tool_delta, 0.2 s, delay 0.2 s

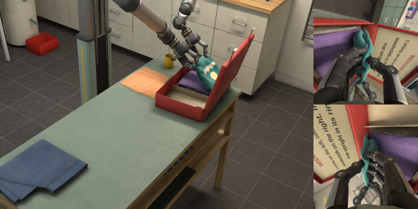R 254 1023 1829, 75 61 -26, -52 78 36, 5, tips 0 -10 144, 23 6 145, 0 13 147, -23 8 146. L 309 1021 1925, 62 60 -51, 57 -79 -24, 4, tips 0 8 142, 23 -6 145, 0 -13 146, -23 -7 145. Base. Camera 1190, 3 58 82, 100 -5 0

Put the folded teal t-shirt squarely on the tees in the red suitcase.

R500532490503500500495t500507497i500499500m500493498r500497499 L501470489498500501496t500488494i500504498m500510496r500505498 B500500500
